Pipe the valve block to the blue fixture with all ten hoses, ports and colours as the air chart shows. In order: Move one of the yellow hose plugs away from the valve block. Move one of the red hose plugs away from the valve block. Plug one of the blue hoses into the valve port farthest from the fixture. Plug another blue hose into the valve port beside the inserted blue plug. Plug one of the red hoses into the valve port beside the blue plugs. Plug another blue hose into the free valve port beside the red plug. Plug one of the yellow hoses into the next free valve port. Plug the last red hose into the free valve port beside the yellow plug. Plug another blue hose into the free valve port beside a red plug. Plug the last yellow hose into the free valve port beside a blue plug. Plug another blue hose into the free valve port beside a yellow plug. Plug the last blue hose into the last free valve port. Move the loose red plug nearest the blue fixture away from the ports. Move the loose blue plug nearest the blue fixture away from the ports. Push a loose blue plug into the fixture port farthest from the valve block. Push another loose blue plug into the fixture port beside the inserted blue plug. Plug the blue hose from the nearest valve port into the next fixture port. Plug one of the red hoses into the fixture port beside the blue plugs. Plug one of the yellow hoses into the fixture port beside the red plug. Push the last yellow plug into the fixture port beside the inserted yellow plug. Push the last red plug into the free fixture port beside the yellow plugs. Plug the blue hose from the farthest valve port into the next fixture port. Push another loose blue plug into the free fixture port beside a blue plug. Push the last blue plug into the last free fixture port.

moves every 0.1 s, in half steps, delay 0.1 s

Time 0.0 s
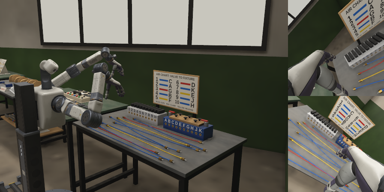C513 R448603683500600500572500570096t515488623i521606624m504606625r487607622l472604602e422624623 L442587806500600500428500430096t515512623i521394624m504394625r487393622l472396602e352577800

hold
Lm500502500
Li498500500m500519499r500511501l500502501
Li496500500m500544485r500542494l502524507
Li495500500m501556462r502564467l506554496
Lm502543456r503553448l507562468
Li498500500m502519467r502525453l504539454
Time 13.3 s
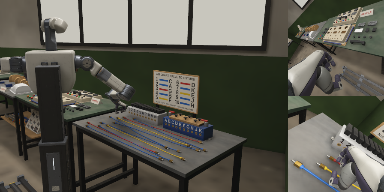C513 R446670805493600507574500568016t517525607i517569608m506544574r490540566l478539559e469603712 L268605790500600500516500401016t517475606i517432607m506456574r490460566l479461560e210551709

hold
L499500502
L499500502
L499500502
hold
hold
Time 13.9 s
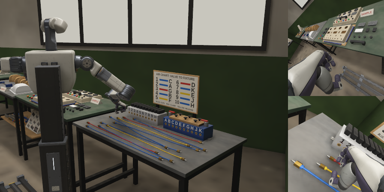C513 R446670805494600507574500568016t517525607i517569608m506544574r490540566l478539559e469603712 L268605791500600500516500401016t517475606i517432607m506456574r490460566l479461560e210551709

R488524513e486514513
R476550526500498500500
R476560526
R482554518500498500500
R491544508
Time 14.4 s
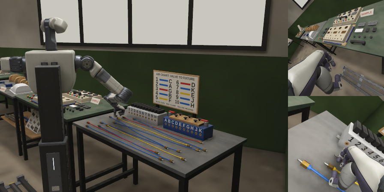C513 R443680810493600507573500568016t517525607i517569608m506544574r490540566l478539559e463609716 L268605791500600500516500401016t517475606i517432607m506456574r490460566l479461560e210551710

R497534503t500505500i500495500
R500518500
R501508498t500504500i500495500
Rt501500500i501495500
Rt500499500i500495500
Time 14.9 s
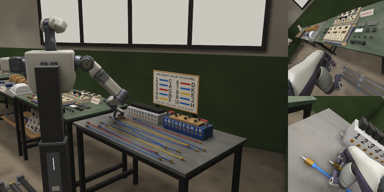C513 R441685810493599507572500569012t517527607i518564608m506544574r490540566l478539559e459612717 L267605790500600500516500401016t517475606i517432607m506456574r490460566l479461560e210551710

Ri501495500
Ri500495500
Ri500495500
Ri500495500
Ri501495500
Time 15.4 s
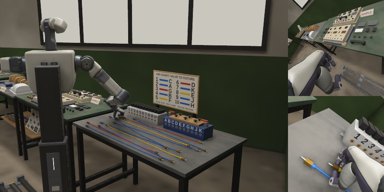C513 R442685810493599507573500569009t517526607i518557608m506544574r490540566l478539559e459612717 L267605791500600500516500401016t517475606i517432607m506456574r490460566l479461560e210551709

Ri500499500
Rt501512496i502490494m500500499r500500498l501500499
Rt502523489i504482486m500500497r500500497l501500497
Rt504530483i506476479
Rt504528483i506477482m500500497r500500497
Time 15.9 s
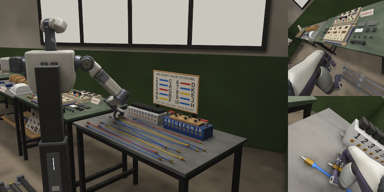C513 R441685810493599507572500569003t517530606i519553606m506544572r490540564l479539557e459612717 L267605790500600500516500401016t517475606i517432607m506456574r490460566l479461560e210551709

Rt504527483m500500497r500500497l500500498
Ri506476482m500500497l501500498
Rt504527482i506475481m500500497r500500497l501501498
Rt504527481i506474480m500500497r500500497l500501498
R504506501
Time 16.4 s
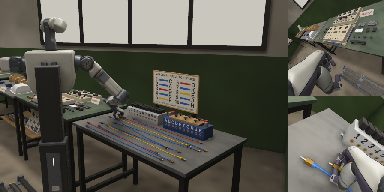C513 R441685810493599508572500569002t517533607i519555607m506544568r491540560l479540554e459612717 L267605790500600500516500401016t517475606i517432607m506456574r490460566l479461560e210551709

R504490501t504527480m500500497r500501497l500500498
R501472498
R486460490i506473478m500500497l500501498
R467462478
R446476464t504527479m500501498r499501499e499502487
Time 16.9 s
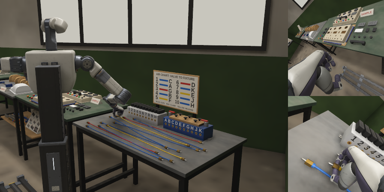C513 R440679809493599507573500569001t517533608i519555608m506544564r491541557l479541552e461611716 L268605791500600500516500401016t517475606i517432607m506456574r490460566l479461560e210551709

R435496457e490514485
R447516466e483520485
R465530478r500502499l500501500e480520488
R484536489e483514493
R495536496t503522485i504478485r500501500
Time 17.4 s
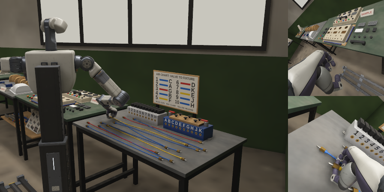C513 R427681801493599507573500569002t517533608i519555608m506545562r490542556l478542551e458614712 L268605791500600500516500401016t517475606i517432607m506456574r490460566l479461560e210551709

R500522500t501508496i501491496r500499500l500499500
Rt500499500i500501500
Rt500497500i500502500r500499500
Rt500495500i500503499
Rt500488500i499512499m500499505r500499502l501499504
